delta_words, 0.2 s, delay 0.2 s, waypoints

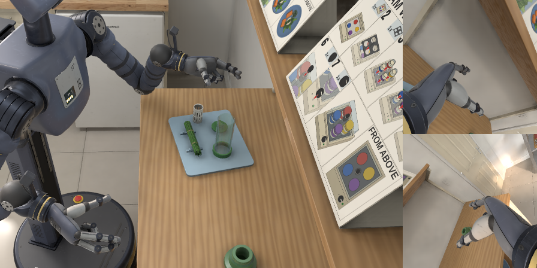R -155 877 587, 93 15 33, 31 18 -94, 96, tips 15 -9 124, 23 102 125, 6 103 125, -10 40 66, -21 40 60. L 122 832 1086, 57 4 -82, -82 -9 -57, 96, tips 15 12 123, 23 -106 124, 6 -106 125, -10 -40 66, -22 -39 60. Base. Camera 1175, 5 70 71, 100 -7 0

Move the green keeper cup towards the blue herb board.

R right 70 down 60 away 10 tipnear 2 tipleft 2t500499500i501501500m500500500r500500500l500500500 L right 1t500500500i499500500m500500500r499500501l500500500 B500500499
